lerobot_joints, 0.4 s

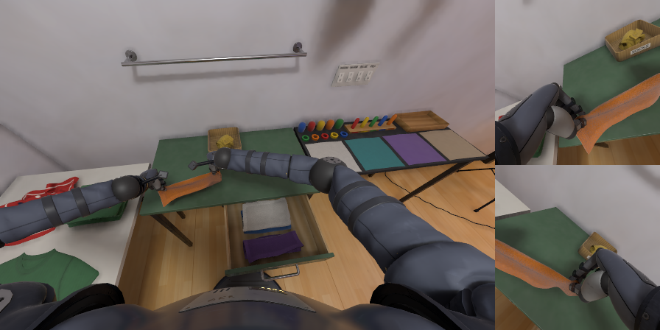R joints 64 1 -91 70 34 -52 67, 564 155 966, -2 14 -99, 93 37 4, 0, tips 15 34 124, 22 48 125, 6 50 126, -13 47 121, -27 49 109. L joints 45 74 -79 114 20 -51 93, 483 354 966, 9 -12 -99, -93 -37 -4, 0, tips 16 -33 124, 21 -48 125, 3 -45 124, -13 -47 122, -27 -49 110. Torso joints 863. Base. Head 0 52. Camera 125 1 1567, 62 0 -79, 0 -100 0
{"right_j1.pos": 63.7, "right_j2.pos": 0.8, "right_j3.pos": -91.5, "right_j4.pos": 70.5, "right_j5.pos": 33.8, "right_j6.pos": -52.1, "right_j7.pos": 66.6, "right_grip.pos": 1, "right_thumb_x.pos": 14.9, "right_thumb_y.pos": 33.9, "right_thumb_z.pos": 124.1, "right_index_x.pos": 21.9, "right_index_y.pos": 48.5, "right_index_z.pos": 125.1, "right_middle_x.pos": 6.1, "right_middle_y.pos": 50.3, "right_middle_z.pos": 125.9, "right_ring_x.pos": -12.5, "right_ring_y.pos": 47.0, "right_ring_z.pos": 121.4, "right_little_x.pos": -27.4, "right_little_y.pos": 49.0, "right_little_z.pos": 109.1, "left_j1.pos": 44.6, "left_j2.pos": 73.5, "left_j3.pos": -78.7, "left_j4.pos": 114.0, "left_j5.pos": 20.4, "left_j6.pos": -50.6, "left_j7.pos": 93.1, "left_grip.pos": 0, "left_thumb_x.pos": 16.4, "left_thumb_y.pos": -32.7, "left_thumb_z.pos": 123.5, "left_index_x.pos": 20.9, "left_index_y.pos": -48.1, "left_index_z.pos": 124.9, "left_middle_x.pos": 2.9, "left_middle_y.pos": -44.7, "left_middle_z.pos": 124.2, "left_ring_x.pos": -12.7, "left_ring_y.pos": -46.9, "left_ring_z.pos": 121.8, "left_little_x.pos": -27.1, "left_little_y.pos": -49.2, "left_little_z.pos": 109.7, "t1.pos": 862.7, "forward.pos": 0.0, "left.pos": 0.0, "turn_left.pos": 0.0, "pan.pos": 0.0, "tilt.pos": 52.0}

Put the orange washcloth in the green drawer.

{"right_j1.pos": 63.9, "right_j2.pos": 10.0, "right_j3.pos": -92.0, "right_j4.pos": 86.1, "right_j5.pos": 30.7, "right_j6.pos": -58.2, "right_j7.pos": 73.1, "right_grip.pos": 0, "right_thumb_x.pos": 19.8, "right_thumb_y.pos": 69.8, "right_thumb_z.pos": 107.0, "right_index_x.pos": 18.1, "right_index_y.pos": 28.7, "right_index_z.pos": 115.0, "right_middle_x.pos": 5.0, "right_middle_y.pos": 38.3, "right_middle_z.pos": 119.6, "right_ring_x.pos": -12.7, "right_ring_y.pos": 47.5, "right_ring_z.pos": 121.5, "right_little_x.pos": -27.5, "right_little_y.pos": 49.1, "right_little_z.pos": 109.2, "left_j1.pos": 43.7, "left_j2.pos": 72.6, "left_j3.pos": -78.4, "left_j4.pos": 121.7, "left_j5.pos": 17.6, "left_j6.pos": -57.4, "left_j7.pos": 95.6, "left_grip.pos": 1, "left_thumb_x.pos": 19.3, "left_thumb_y.pos": -64.7, "left_thumb_z.pos": 109.4, "left_index_x.pos": 18.7, "left_index_y.pos": -28.8, "left_index_z.pos": 115.1, "left_middle_x.pos": 5.2, "left_middle_y.pos": -37.0, "left_middle_z.pos": 120.0, "left_ring_x.pos": -12.8, "left_ring_y.pos": -47.7, "left_ring_z.pos": 121.9, "left_little_x.pos": -27.5, "left_little_y.pos": -49.6, "left_little_z.pos": 109.6, "t1.pos": 863.3, "forward.pos": 0.0, "left.pos": 0.0, "turn_left.pos": 0.0, "pan.pos": 0.1, "tilt.pos": 51.9}
